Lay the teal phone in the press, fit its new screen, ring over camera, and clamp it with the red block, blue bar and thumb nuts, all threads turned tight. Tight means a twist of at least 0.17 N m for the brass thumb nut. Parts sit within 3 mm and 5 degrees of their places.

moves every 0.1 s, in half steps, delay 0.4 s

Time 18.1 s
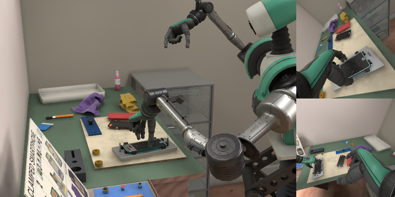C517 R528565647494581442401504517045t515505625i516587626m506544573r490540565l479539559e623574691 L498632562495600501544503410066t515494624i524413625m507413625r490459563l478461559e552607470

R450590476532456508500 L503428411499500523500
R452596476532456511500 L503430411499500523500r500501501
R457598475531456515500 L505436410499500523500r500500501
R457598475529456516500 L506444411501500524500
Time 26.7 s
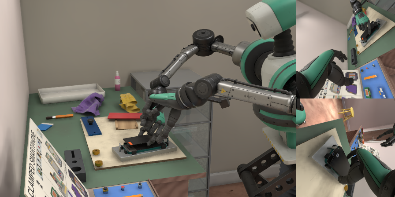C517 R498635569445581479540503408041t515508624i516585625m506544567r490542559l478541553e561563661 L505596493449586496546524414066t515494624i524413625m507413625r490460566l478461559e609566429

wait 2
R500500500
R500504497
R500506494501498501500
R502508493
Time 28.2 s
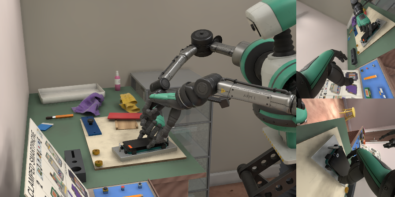C517 R498637567444580479541505409041t515508624i515584625m506544567r490542559l478541553e559564659 L505596493449586496546524414066t515494624i524413625m507413625r490460566l478461559e609566429

hold
R499500501503500500500
hold
hold
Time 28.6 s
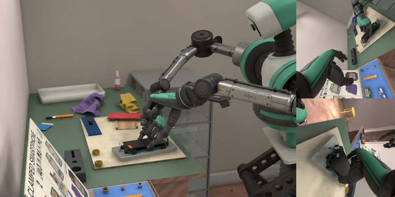C517 R498638567444580479541505409041t515508624i514584625m506544567r490542559l478541553e559565660 L505596493449586496546524414066t515494624i524413625m507413625r490460566l478461559e609566429

R500502500
hold
R500500500
R500498500
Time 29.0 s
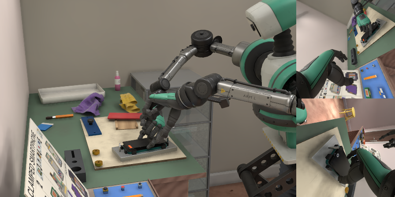C517 R498637567444580479541505409041t515508624i515584625m506544567r490542559l478541553e559564660 L505596493449586496546524414066t515494624i524413625m507413625r490460566l478461559e609566429

R500500500503500500500
hold
R500504500503500500500
R500506500503500500500
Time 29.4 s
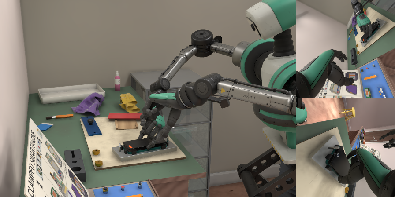C517 R498637567444580479541505409041t515508624i515584625m506544567r490542559l478541553e559564660 L505596493449586496546524414066t515494624i524413625m507413625r490460566l478461559e609566429

R500508500
R499510501
R499514501
R500516503
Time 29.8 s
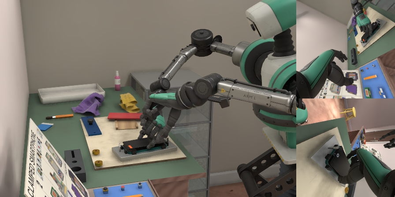C517 R498637567444580480541506409041t515508624i515584625m506544567r490542559l478541553e559563659 L505596493449586496546524414066t515494624i524413625m507413625r490460566l478461559e609566429

R499500501500500500500
R497496503
hold
R499500501503500500500
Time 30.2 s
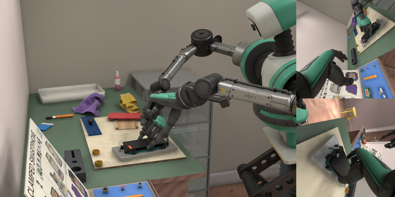C517 R498638567444580480541506409041t515508624i514585625m506544567r490542559l478541553e559564659 L505596493449586496546524414066t515494624i524413625m507413625r490460566l478461559e609566429

hold
hold
R500502503t499505500i501492501
R500500503
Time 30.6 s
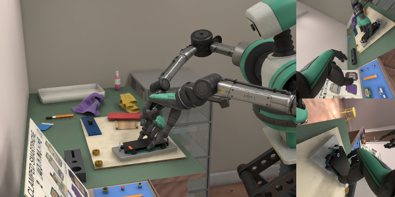C517 R498638567444580480541506409041t515509624i515586625m506544567r490542559l478541553e559564659 L505596493449586496546524414066t515494624i524413625m507413625r490460566l478461559e609566429

R500498503
R497500503501502501500
R497502503
R499506501
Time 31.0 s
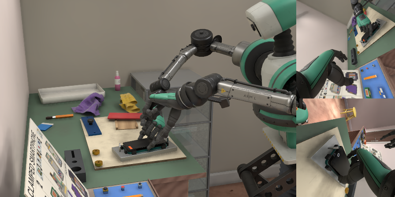C517 R498638567444581481541507409041t514509624i515586625m506544567r490542559l478541553e559563659 L505596493449586496546524414066t515494624i524413625m507413625r490460566l478461559e609566429

R499508501
R499510501
R497512503
R497514503
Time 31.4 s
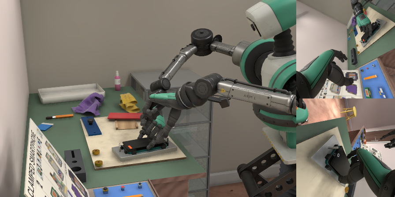C517 R498637567443580481540507409041t514509624i515586626m506544567r490542559l478541553e559563659 L505596493449586496546524414066t515494624i524413625m507413625r490460566l478461559e609566429

R496514504
R499500501500500500500
R497500503
hold
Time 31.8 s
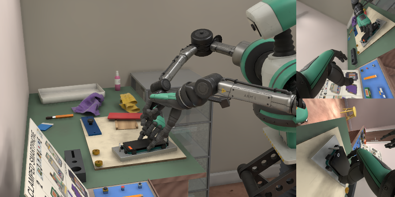C517 R498638567443580481541507409041t514510624i514587625m506544567r490542559l478541553e559563659 L505596493449586496546524414066t515494624i524413625m507413625r490460566l478461559e609566429

R498502504503500500500
R498502504
hold
hold
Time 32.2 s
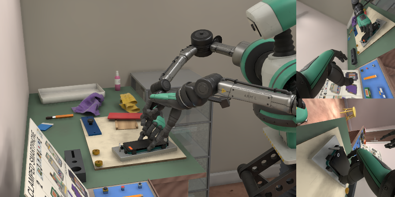C517 R498638567443580480541506409040t513510624i515587626m506544567r490542559l478541553e559564659 L505596493449586496546524414066t515494624i524413625m507413625r490460566l478461559e609566429

R497502506
R497500506
R497498506
R497500506500502500500t501503500i501490500
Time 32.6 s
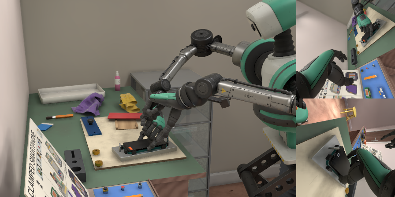C517 R498638567444580481541507409040t513510624i515587626m506544567r490542559l478541553e559563659 L505596493449586496546524414066t515494624i524413625m507413625r490460566l478461559e609566429

hold
R498506504
R497508503
R497512503
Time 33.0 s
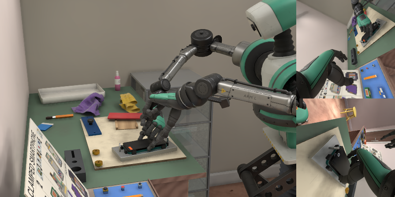C517 R498638567444580481541507409040t513511624i515588626m506544567r490542559l478541553e559563659 L505596493449586496546524414066t515494624i524413625m507413625r490460566l478461559e609566429

R497512506
R497512506
R497516506
R497518506
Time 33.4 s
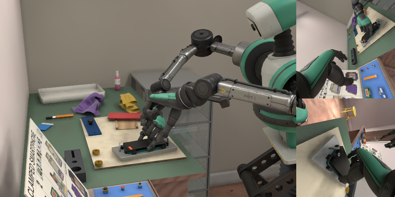C517 R498638567444580481540506409040t514511625i514588625m506544567r490542559l478541553e559564659 L505596493449586496546524414066t515494624i524413625m507413625r490460566l478461559e609566429

R497500503501500499500
hold
hold
hold
